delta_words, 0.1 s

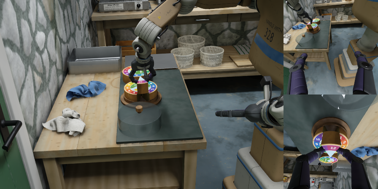R -25 573 1192, -7 88 48, -99 0 -15, 28, tips 0 -22 146, 0 22 146. L 269 459 724, -10 51 85, 99 4 10, 126, tips 0 75 146, 0 -74 147. Base. Camera 707, -2 47 88, 100 4 0

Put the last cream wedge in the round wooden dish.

R down 8 away 2 tipnear 1 ccw 1 tipleft 1 close 14t500509497i500486496 B500500500
